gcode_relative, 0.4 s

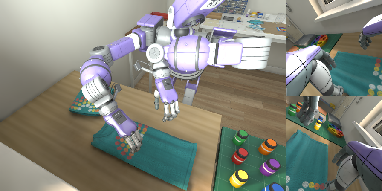R 648 -6 890, 6 15 -99, 28 95 16, 52, tips 15 14 125, 21 80 126, 4 80 125, -13 81 121. L 508 55 934, 10 -4 -99, -62 -79 -3, 53, tips 15 -13 124, 21 -80 125, 4 -81 125, -13 -81 122. Base. Camera 913 176 1404, -66 -33 -67, -44 90 -1

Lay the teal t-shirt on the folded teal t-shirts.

T1 G91 G1 X6.6 Y8.7 Z-11.9 A-4.3 B2.1 C7.3 S51.9
T2 G91 G1 X4.2 Y-19.2 Z-27.3 A-1.2 B-1.6 C4.2 S52.6
